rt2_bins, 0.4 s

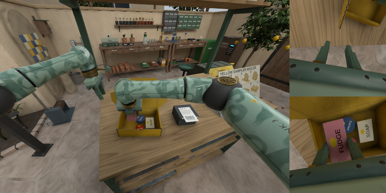R 538 69 126, 35 0 -94, 1 -100 0, 47. L 618 243 189, 0 -16 -99, -99 -10 2, 39. Base. Head 0 37. Camera 175 0 514, 80 0 -60, 0 -100 0

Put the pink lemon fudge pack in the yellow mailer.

0 128 139 122 127 127 127 156 133 125 129 123 126 115 165 128 128 128 128 128
